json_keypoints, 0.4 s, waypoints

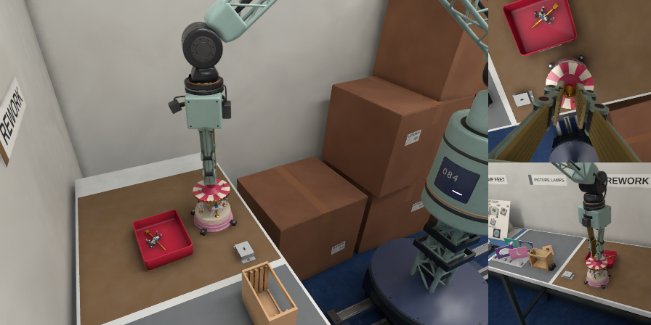R 917 -197 166, 0 1 -100, -39 -92 -1, 21. Camera 1135 501 668, -35 -76 -54, -91 42 0
{"arm": {"points": [917.0, -198.0, 286.1, 925.2, -178.3, 166.2, 909.2, -216.2, 166.0]}}

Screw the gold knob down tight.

{"arm": {"points": [916.7, -197.7, 286.1, 930.1, -189.0, 166.2, 904.3, -205.6, 166.0]}}
